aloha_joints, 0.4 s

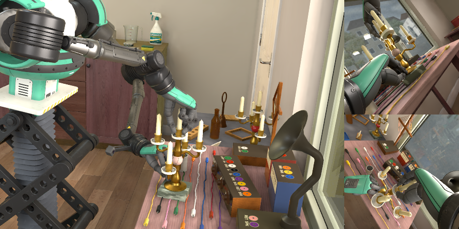R joints 112 55 -116 121 63 -46 47, 473 -108 273, -1 -1 -100, 85 53 -1, 12, tips 15 33 124, 24 60 126, 6 60 125, -10 43 56, -22 42 50. L joints 51 28 -105 92 -69 -53 125, 449 -75 102, 63 -44 -64, -52 37 -77, 0, tips 16 -46 122, 25 -51 126, 5 -48 125, -10 -42 59, -21 -40 54. Torso joints 246. Base. Camera 646 -1237 703, -16 93 -32, 98 19 6
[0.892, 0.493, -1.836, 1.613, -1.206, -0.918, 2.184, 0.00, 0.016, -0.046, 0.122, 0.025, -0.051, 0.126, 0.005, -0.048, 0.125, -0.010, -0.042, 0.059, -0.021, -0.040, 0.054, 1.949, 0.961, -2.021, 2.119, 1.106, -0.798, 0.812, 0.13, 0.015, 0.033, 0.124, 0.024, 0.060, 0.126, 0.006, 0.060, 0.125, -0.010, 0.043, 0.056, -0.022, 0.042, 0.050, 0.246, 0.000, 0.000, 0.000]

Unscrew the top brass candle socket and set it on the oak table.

[0.894, 0.494, -1.835, 1.616, -1.202, -0.917, 2.180, 0.00, 0.016, -0.047, 0.122, 0.023, -0.044, 0.124, 0.006, -0.045, 0.124, -0.010, -0.042, 0.060, -0.021, -0.040, 0.055, 1.862, 0.971, -1.922, 1.910, 1.832, -0.729, -0.391, 0.00, 0.016, 0.046, 0.119, 0.023, 0.053, 0.123, 0.006, 0.053, 0.122, -0.011, 0.043, 0.056, -0.021, 0.041, 0.051, 0.244, 0.000, 0.000, 0.000]
